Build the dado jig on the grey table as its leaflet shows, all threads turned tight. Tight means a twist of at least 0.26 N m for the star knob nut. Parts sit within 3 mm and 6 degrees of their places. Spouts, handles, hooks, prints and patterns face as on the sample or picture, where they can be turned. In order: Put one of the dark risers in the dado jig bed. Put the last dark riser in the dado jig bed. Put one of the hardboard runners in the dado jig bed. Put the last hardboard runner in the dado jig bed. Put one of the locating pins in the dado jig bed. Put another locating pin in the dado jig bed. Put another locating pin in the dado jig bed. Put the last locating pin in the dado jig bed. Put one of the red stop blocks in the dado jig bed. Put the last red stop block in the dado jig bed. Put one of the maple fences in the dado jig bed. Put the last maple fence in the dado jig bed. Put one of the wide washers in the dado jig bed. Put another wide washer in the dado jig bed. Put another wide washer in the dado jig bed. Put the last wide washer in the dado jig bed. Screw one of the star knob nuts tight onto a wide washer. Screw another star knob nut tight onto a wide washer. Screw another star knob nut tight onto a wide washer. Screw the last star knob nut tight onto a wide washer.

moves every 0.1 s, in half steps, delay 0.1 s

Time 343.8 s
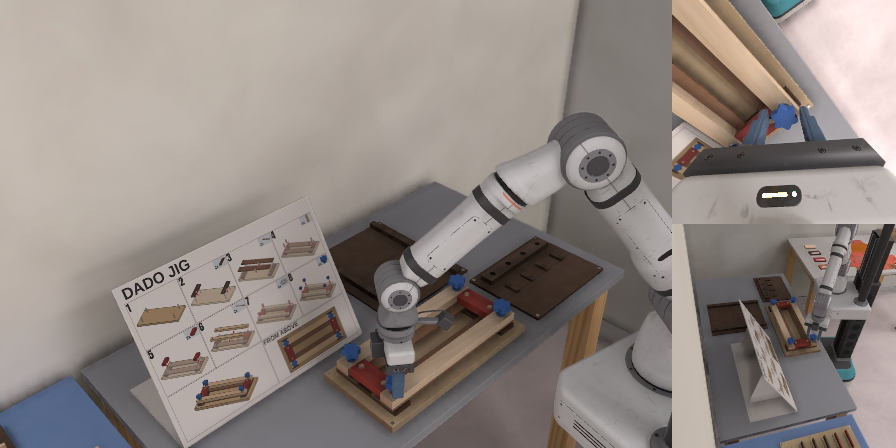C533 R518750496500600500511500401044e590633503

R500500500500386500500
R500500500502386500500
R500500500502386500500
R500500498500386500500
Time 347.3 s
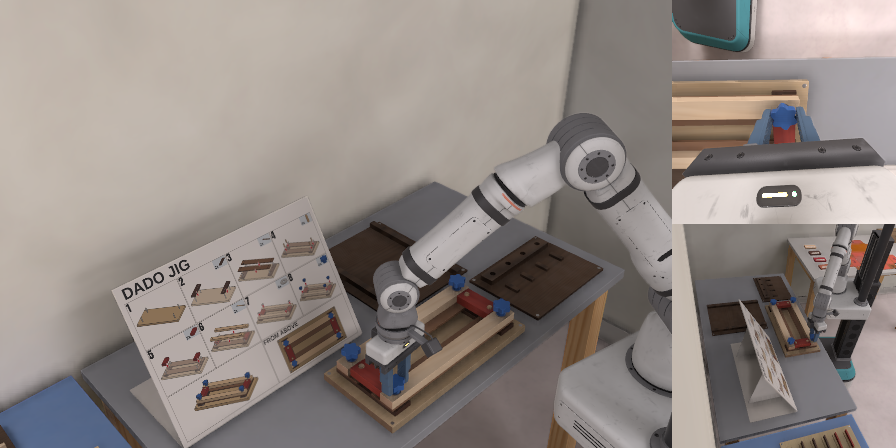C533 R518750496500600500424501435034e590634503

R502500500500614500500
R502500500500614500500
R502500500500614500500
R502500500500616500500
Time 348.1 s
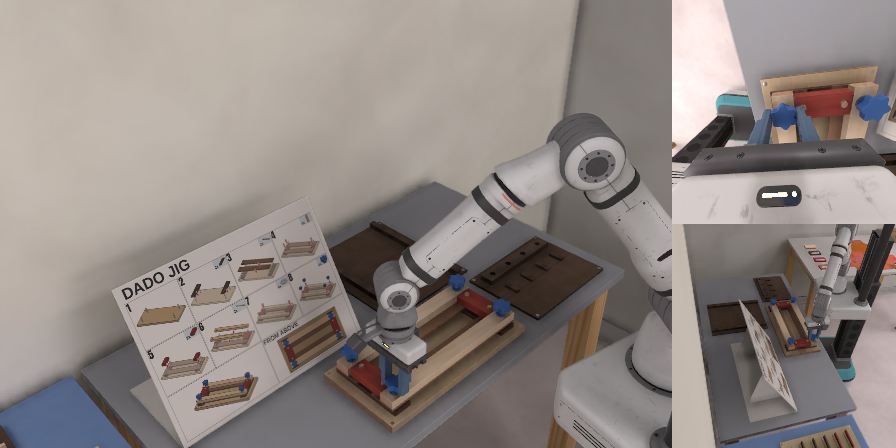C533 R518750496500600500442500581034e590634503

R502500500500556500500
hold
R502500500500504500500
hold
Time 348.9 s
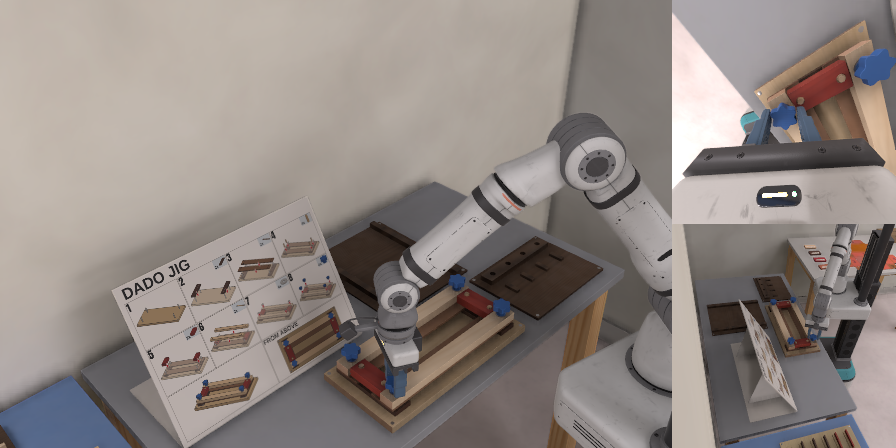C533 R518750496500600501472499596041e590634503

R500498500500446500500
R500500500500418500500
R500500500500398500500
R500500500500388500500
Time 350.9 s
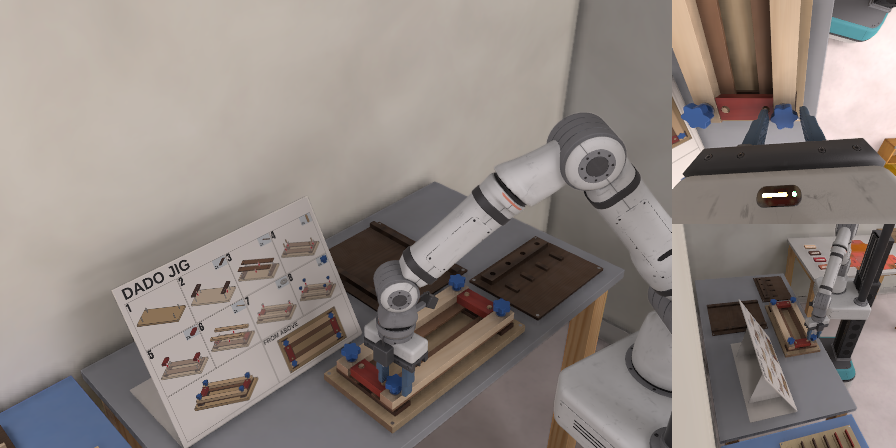C533 R518750496500600500580500441044e590633503

R500500500502430500500
R500500500502460500500
hold
hold
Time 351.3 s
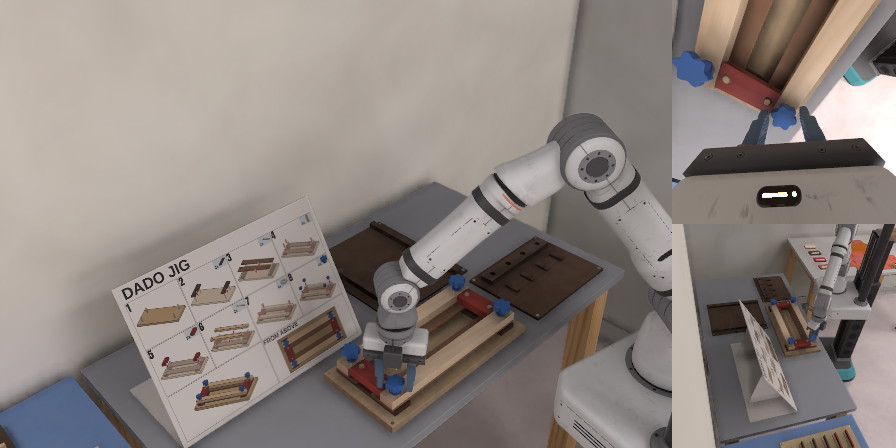C533 R518750496500600501598500480044e590634503

hold
R500500500500502500487
R500500500500508500500
R500500500500528500500
R502498500500552500500
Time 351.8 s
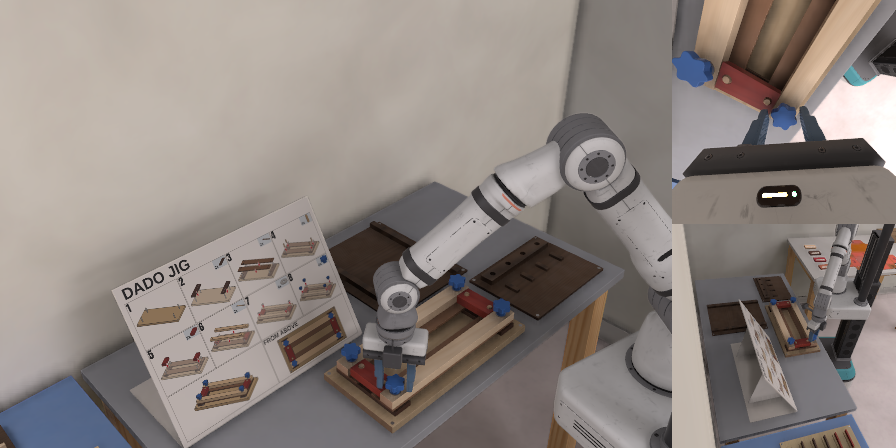C533 R518750496500600501598500478044e590634503

R500498500500582500500
R500498500500602500500
R500498502500612500500
R500498502500614500500
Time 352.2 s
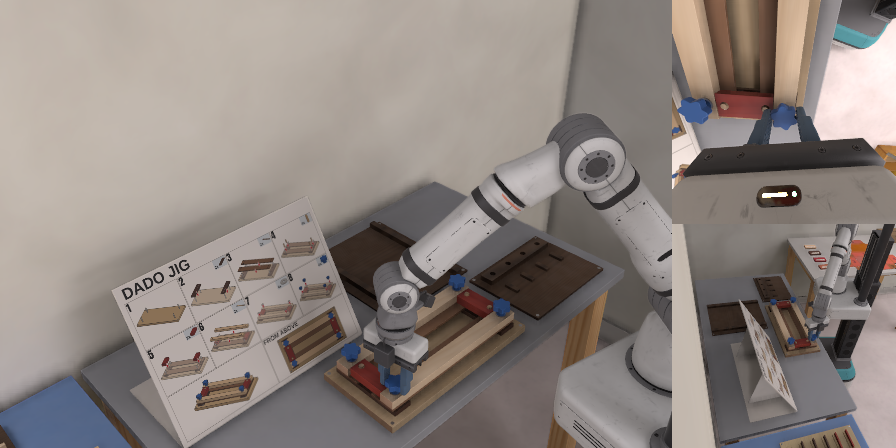C533 R518750496501600501572500431035e590634503

R500498502500614502500
R500498502500614502500
R500498502500614500500
R502498502500614500500
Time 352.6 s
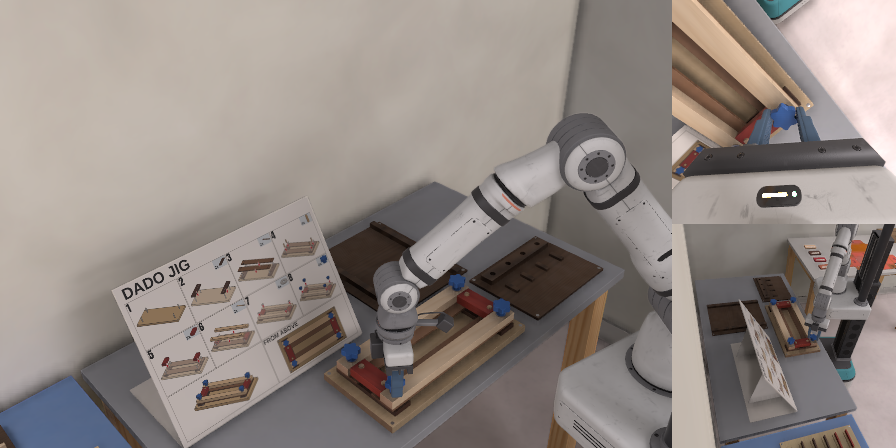C533 R518750496500600501497501400035e590634503

R502498502500616500500
R502498502500616500500
R502498502500614500500
R502498502500610500500
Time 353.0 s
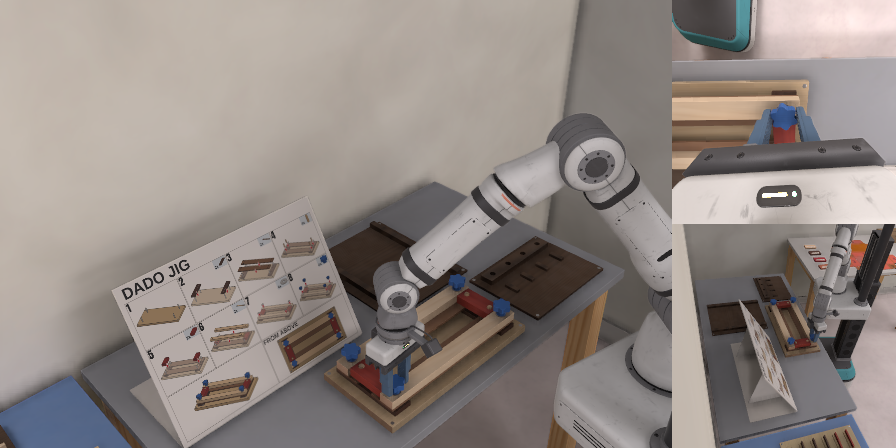C533 R518750496501600500431501428035e590634503

R500500500500486500500
hold
hold
hold
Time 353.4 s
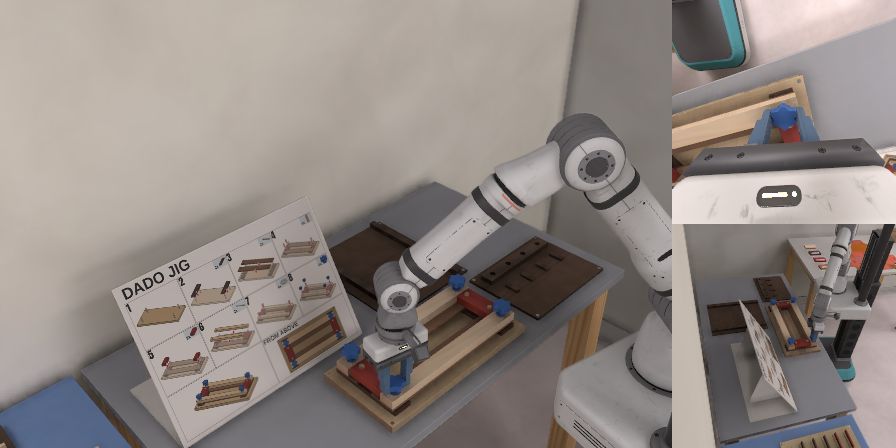C533 R518750496500600500415500448034e590634503

hold
R502500500500510500500
R502500500500520500500
R500500500500516500500
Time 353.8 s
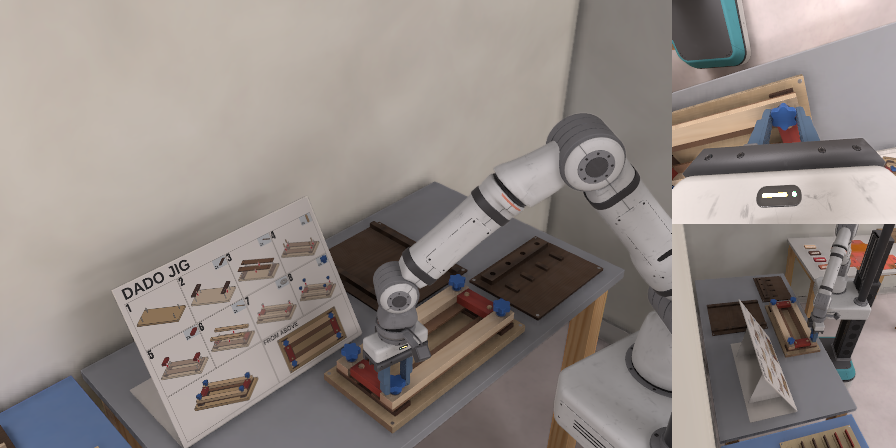C533 R518750496500600500414500450034e590634503

R500500502500508500500
hold
hold
R500500502500504500526
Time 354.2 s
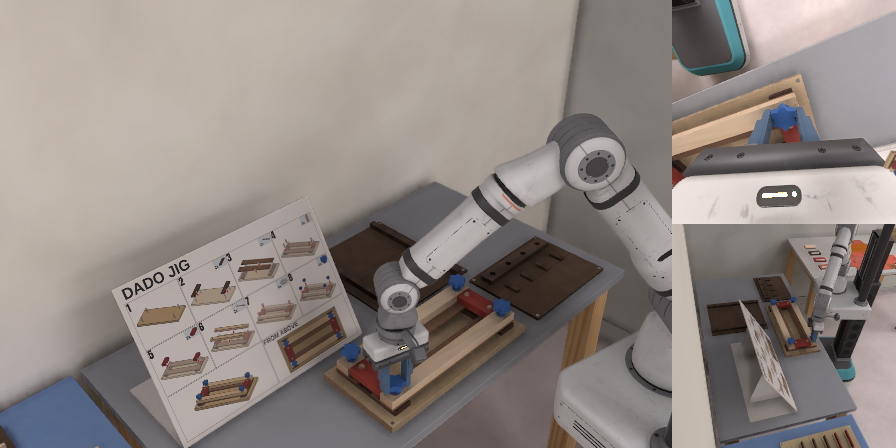C533 R518750496500600500411500455034e590634503

hold
hold
hold
hold
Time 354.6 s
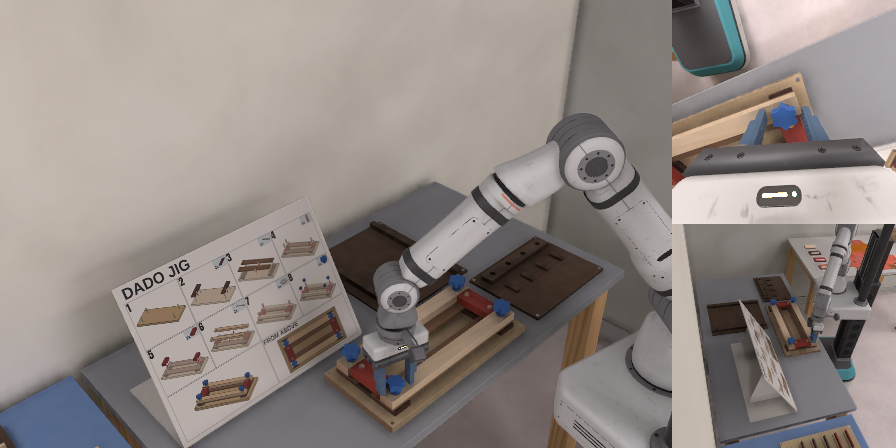C533 R518750496500600500410500456055e590634503

hold
R500488500
R500470500
R504444500
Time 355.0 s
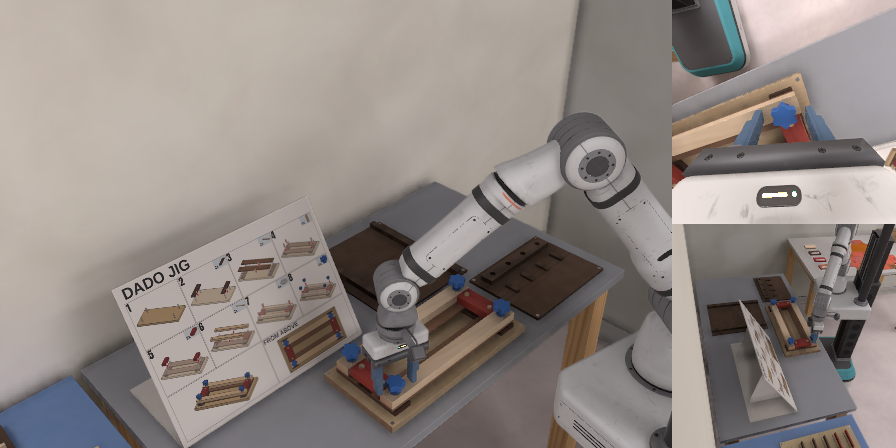C533 R518749496500600500410500456060e590633503

R510418500
R518402501
R528396501
R530408503
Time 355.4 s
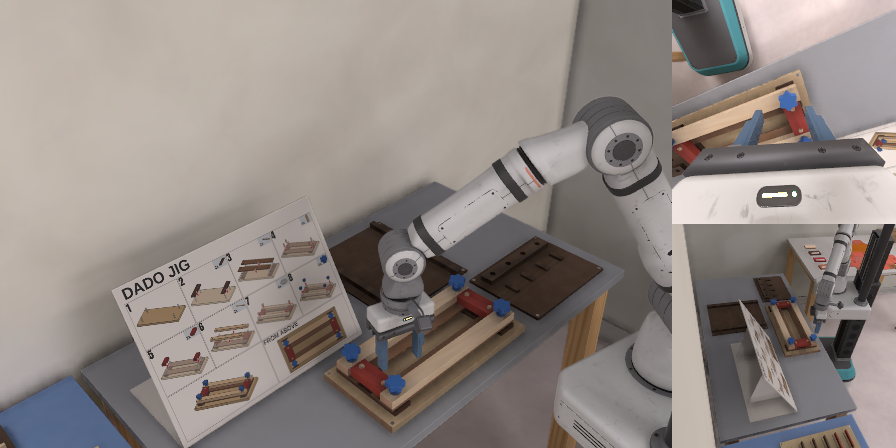C533 R520734496500600500410500456060e599627504

R526426503
R518454501
R508480500
hold
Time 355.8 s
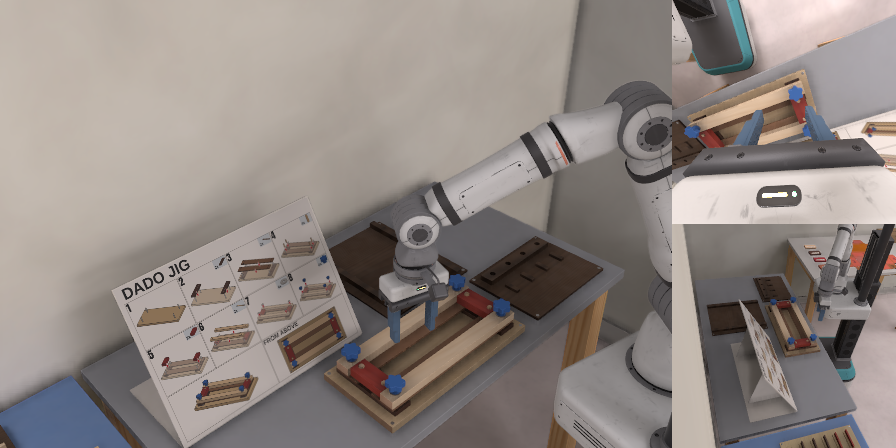C533 R526718497500600500410500456060e610622505

hold
hold
hold
hold
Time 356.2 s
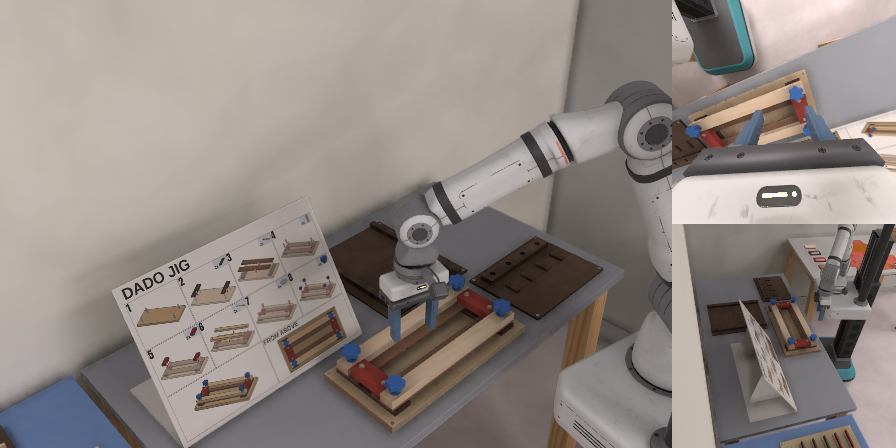C533 R526718497500600500410500456060e610622505

hold
hold
hold
hold
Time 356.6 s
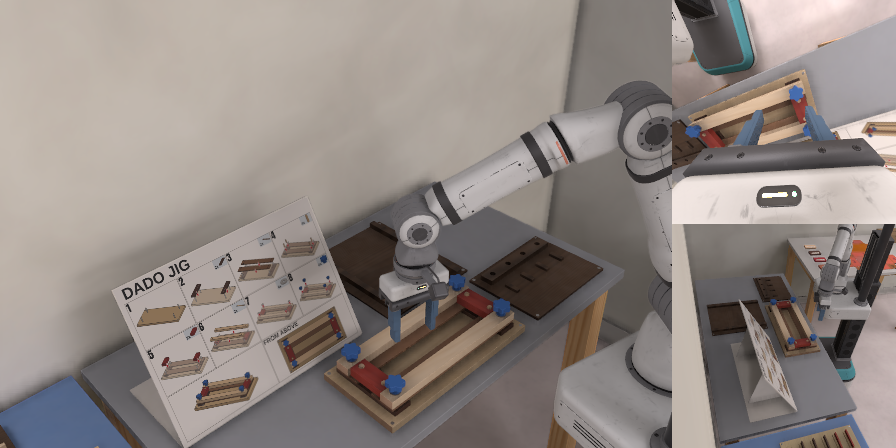C533 R526718497500600500410500456060e610622505

hold
hold
hold
hold
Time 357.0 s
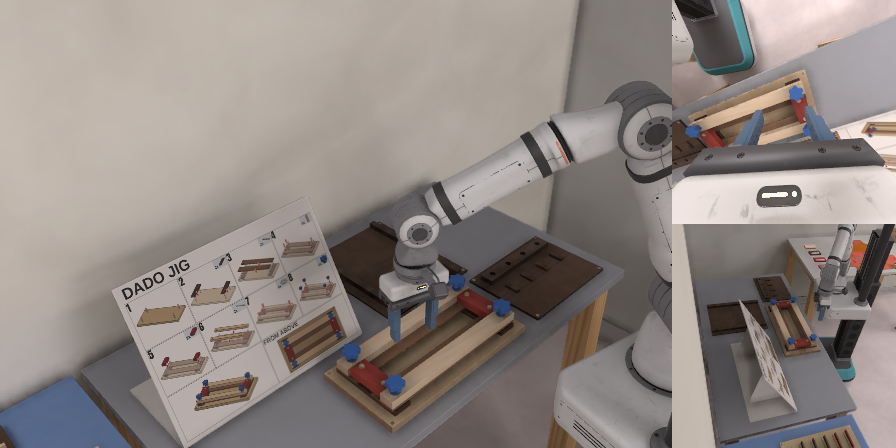C533 R526718497500600500410500456060e610622505

done
